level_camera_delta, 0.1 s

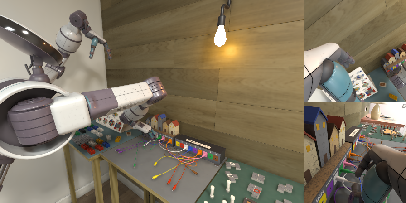R -11 528 1078, 40 88 25, 72 -13 -68, 8, tips 24 38 133, 26 78 136, 9 55 93. L -357 -77 1109, 0 100 0, -69 0 -73, 119, tips 21 14 152, 30 -130 154, 6 -130 154. Base. Camera 570, 0 22 98, 100 2 0

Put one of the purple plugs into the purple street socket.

R474494488501528502499t500501500i499500500m500500500 L500500500 B500500500
